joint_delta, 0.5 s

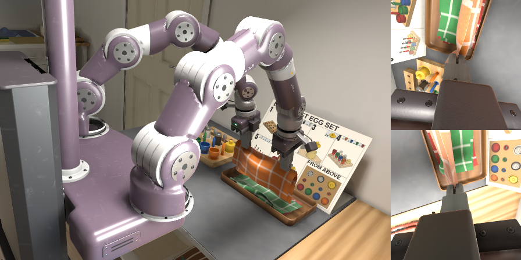R joints -2 30 22 86 -1 25 -87, 558 -170 987, 28 0 -96, 96 1 28, 2. L joints -24 38 17 77 -13 33 -56, 557 -4 988, 28 0 -96, -96 0 -28, 2. Torso joints 752. Base. Camera -264 -609 1474, 62 66 -42, 76 -64 11

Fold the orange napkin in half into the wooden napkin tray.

R501594477385482444514502 L520599472376430465534498
